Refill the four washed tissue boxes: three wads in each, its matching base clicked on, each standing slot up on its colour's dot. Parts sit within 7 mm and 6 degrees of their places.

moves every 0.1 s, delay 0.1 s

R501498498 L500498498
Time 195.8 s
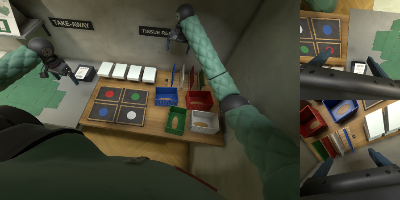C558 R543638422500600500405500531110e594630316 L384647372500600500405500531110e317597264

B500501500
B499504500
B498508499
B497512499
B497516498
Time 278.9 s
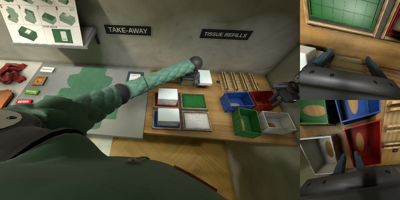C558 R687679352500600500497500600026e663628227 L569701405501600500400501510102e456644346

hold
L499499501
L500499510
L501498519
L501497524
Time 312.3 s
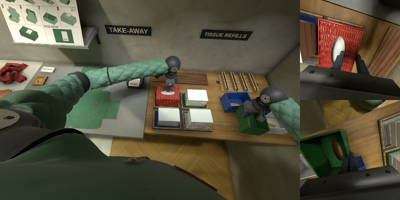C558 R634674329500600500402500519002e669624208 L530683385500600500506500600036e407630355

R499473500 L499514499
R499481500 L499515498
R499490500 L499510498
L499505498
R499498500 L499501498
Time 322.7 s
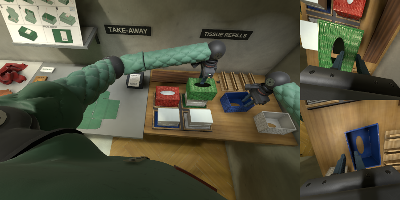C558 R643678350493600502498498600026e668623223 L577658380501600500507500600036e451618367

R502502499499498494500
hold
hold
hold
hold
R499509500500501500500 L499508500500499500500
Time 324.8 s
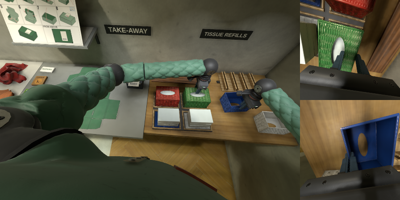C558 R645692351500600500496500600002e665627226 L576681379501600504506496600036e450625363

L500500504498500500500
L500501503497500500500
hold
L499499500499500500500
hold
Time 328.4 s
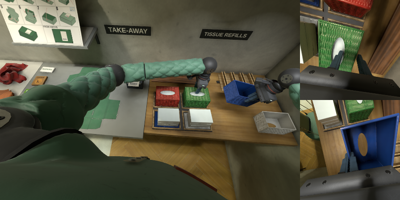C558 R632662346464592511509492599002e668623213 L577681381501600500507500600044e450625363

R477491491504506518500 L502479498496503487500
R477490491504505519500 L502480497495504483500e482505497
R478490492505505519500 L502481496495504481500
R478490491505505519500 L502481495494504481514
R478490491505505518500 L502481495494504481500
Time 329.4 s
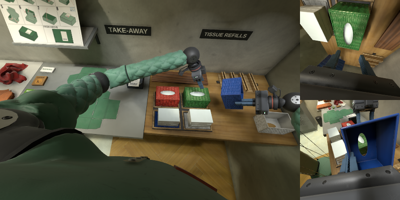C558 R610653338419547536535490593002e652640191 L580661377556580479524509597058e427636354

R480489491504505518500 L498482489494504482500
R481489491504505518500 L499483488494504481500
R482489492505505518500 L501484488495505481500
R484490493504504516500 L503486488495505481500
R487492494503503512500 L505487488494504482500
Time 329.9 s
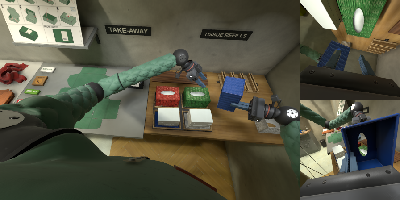C558 R602648334413519545545496589002e640651184 L580653372575557467534509594058e422644347

R490493495503502510500 L507489488494504482500
R491494496502502509500 L509489489495504481500
R492495497502502507500 L510490489495504481500
L510491489495504482500
R498498499 L510493489495504483500
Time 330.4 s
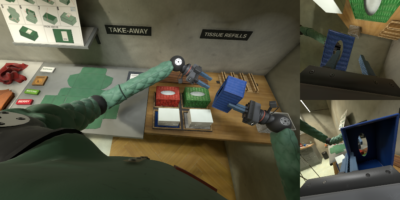C558 R597645332413500550550501587002e628658180 L585647366587523456545505589058e428658331

L510495491495504485500
L508495493496503488500
L506495494498502492500
R498498499 L503497496499501496500
L501498498499500498500
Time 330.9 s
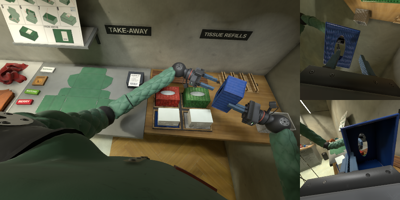C558 R597645333413500550550500587002e628658180 L589645363587502450550501587058e436664323

hold
hold
hold
hold
L507497493501500500500
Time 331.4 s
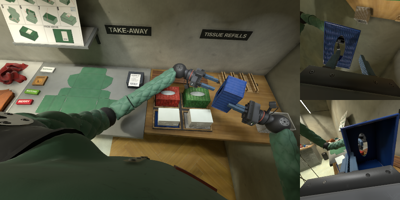C558 R597645333413500550550500587002e628658180 L590645362587500450550501587058e437664322

L515495488e514499504
L517495487e516499503
L512497491e514499502
L506499495e510499501
hold
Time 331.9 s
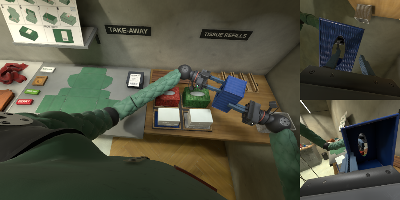C558 R597645333413500550550500587002e628658180 L597644358587500450550500587058e441664323

hold
L498498499500500500462
hold
hold
hold
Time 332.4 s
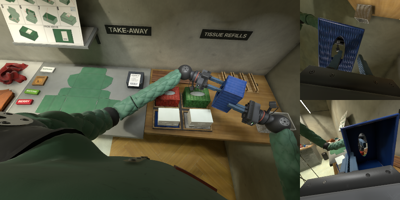C558 R597645332413500550550500587002e628658180 L597644358587501450550500587036e441664323

hold
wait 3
R499498499500500500524
hold
hold
R498499499
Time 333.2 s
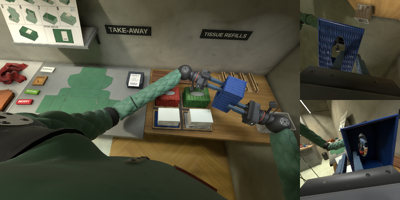C558 R597645332413500550550501587027e628658180 L597644358587501450550500587036e441664323

R504499496500500499500 L493498503500500501500
R515499490499500498500 L483499508501499503500
R524501487498499494500 L475500510502498507500
R528505488496497488500 L471500507504497513500
R532508492495496483500 L468500503505496517500
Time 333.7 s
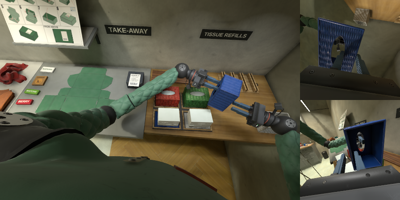C558 R604646329413506549549499587026e635651177 L590645361587509452548502588036e431661328

R533511498495496481500 L468500499505496518500
R535514502494496481500 L467500494505496518500
R535515504494496481500 L467498491505496518500
R536515505494496481500 L465498489505496518500
R536515506494496481500 L465497489505496518500
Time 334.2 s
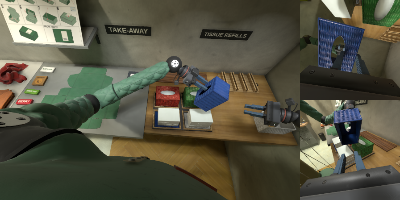C558 R623653329417540540541494591026e655635182 L574645359582542462539508592036e411649338

R537515506494496481500 L464498488505496518500
R537515505494496481500 L465497489505496518500
R537515505494496481500 L465498488505496518500
R536514505494496481500e515485525 L465497489505496518500
R537513506495496481500 L464497488505496519500
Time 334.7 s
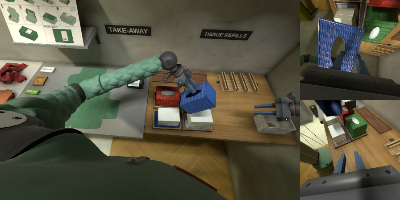C558 R641661332431566529532492594026e665624189 L557645354568568472529509595036e400639345

R537513505495496481500 L464496489505497518500
R538513505494496481500 L465498489505497518500
R538513505494496481500 L468501490504496518500
R539513506494496480500 L470504491505496519500
R538512506495496481500 L474508492505496519500
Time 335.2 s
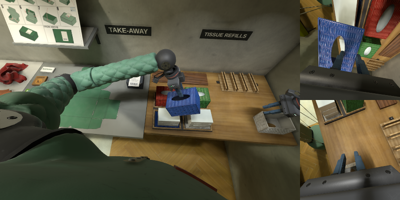C558 R664670335459590515521493597026e673616201 L538645349541590486518508598036e394627352

R538511506495496481500 L477512494505496519500
R536511505494497482500 L482516495504496518500
R532509504495497483500 L485518497504496516500
R527507503496497486500 L489519498504497514500
R521505503497497489500 L493516498503498512500
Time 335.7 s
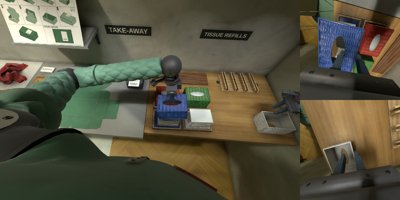C558 R682677337486599504514498599026e674614209 L528653346513599496509503600036e398625355

R518504503498498491500 L496511498502498509500
R512502501498499493500 L497506499501499505500
hold
R500498499
hold
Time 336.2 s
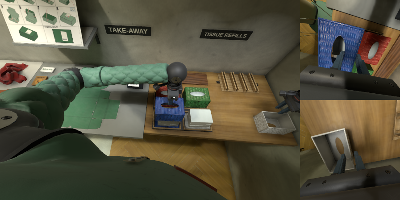C558 R690679339500600500511500599026e674613213 L526659346499600500506500600036e402626357

L499499499
hold
hold
L499499499
L499499499
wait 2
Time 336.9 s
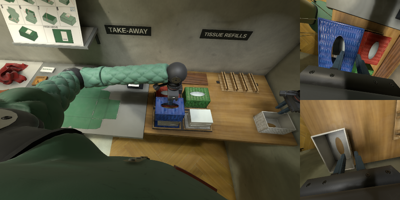C558 R691679339500600500511500599026e674613213 L527659346500600500506500600036e403626357

R498508499 L501508498
R498518500 L502519498
R497524500 L501528498
R499520500501500499500 L499529499501500500500
R499516499 L499528498501500501500
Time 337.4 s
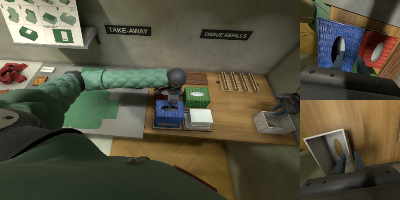C558 R690687339500600500511500599026e673616214 L528668346500600500506500600036e403628355

R499511499500500499474 L499525497502500501500
R499505499 L500520497503500501500
R499501499500500500500 L501514496503500502500
L500510497
L499507498
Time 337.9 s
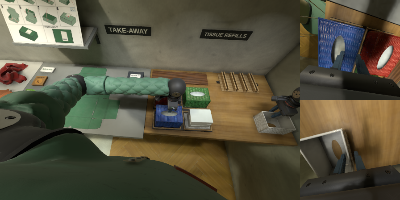C558 R690692339500600500511500599026e672618214 L528680345497600504506496600036e404633352

L496504500
L494500499
L494500499500500498500e497497502
L496500499500500497500
L497500501
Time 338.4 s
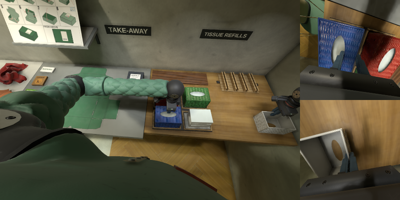C558 R690692339500600500511500599002e671618214 L527681345499600504506496600036e402632351

L499500503
L500501504498500500500
L500501504497500500500
L499500503498500500500
hold
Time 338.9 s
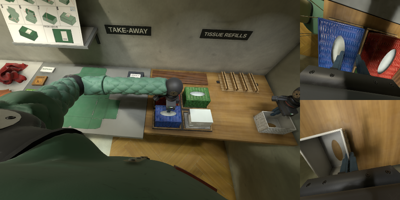C558 R690692339500600500511500599002e671618214 L527682346499600500506500600036e401632351

hold
hold
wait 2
R499497499
L498498499
hold
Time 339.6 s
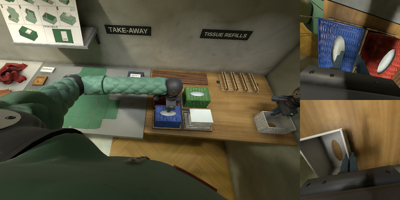C558 R690692339500600500511500599002e671618214 L527682347499600500506500600036e401632351

hold
hold
R499484499 L499501499
R499470499 L499503499
R499460499 L499505499
R498457499 L498507498
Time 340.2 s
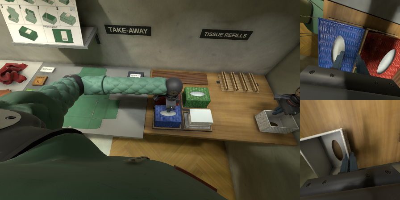C558 R690684339500600500511500599002e673615213 L527682347499600500506500600036e401632351

R499458499e507487505 L498509498
R499464500e506488506 L498511499
R499472500 L498513498
R499480500 L498514498
R499489500 L498509498
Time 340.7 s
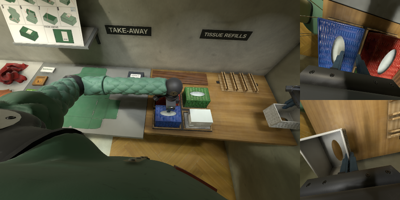C558 R691668339500600500511500599002e677609213 L527683347500600500506500600036e401632352

L498504498
L498500498
L498496498
L498495498
hold
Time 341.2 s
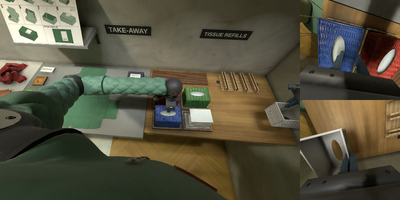C558 R690665339500600500511500599002e677608212 L527682346499600500506500600036e401632351

hold
hold
hold
hold
hold
hold
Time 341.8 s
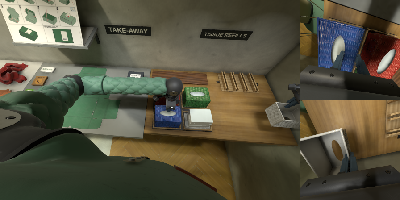C558 R690665339500600500511500599002e677608212 L527682346499600500506500600036e401632351

R499498500
hold
R498498499
hold
hold
R490497501501501505500 L499500500
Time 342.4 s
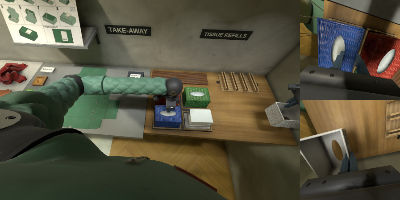C558 R690665339500600500511500599002e677608212 L527682346499600500506500600036e401632351

R479495502503502510500 L499501501500500500510
R472494503504503513500 L499500501500500500508
R470492504505504515500
R467492505505504516500
R465492505506504517500 L499497499
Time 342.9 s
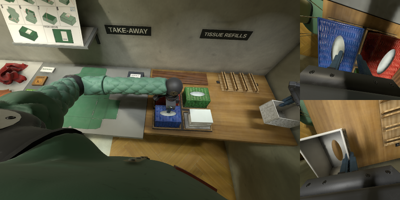C558 R680664341483598506515496599002e675611211 L527682347499600500506500600044e401632351

R464492505506503518500 L499488499499501497500
R465491505506503518500 L501477499498501494500
R465490505505504518500 L504472500497502490500
R465490505505504518500 L507472501496504485514
R465490506506504518500 L511474503495504482500
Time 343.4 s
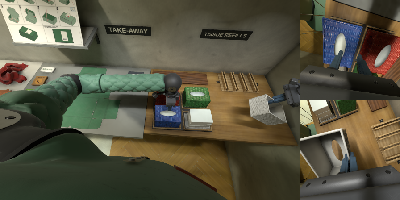C558 R660660345451585520525492596002e669622208 L528673347510599497509502600044e395630351

R465490506506504518500 L516477505494504481500
R465490505506504518500 L521479508494504481500
R466489505506504518500 L524482510495505481500
R466490505505504518500 L527485511495505481500
R467489506505504518500 L529487512495504481500
